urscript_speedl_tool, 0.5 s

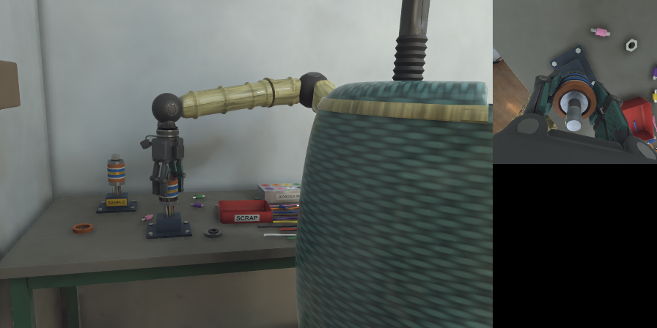R -222 297 1083, -1 100 0, 52 1 85, 55. Base. Camera 433, 1 20 98, 100 -3 0

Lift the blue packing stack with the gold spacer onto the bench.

speedl(in_tool([0.001, 0.000, -0.052, 0.00, 0.00, 0.00]), a=5)
rq_move(142)
set_base([0.000, 0.000, 0.000])
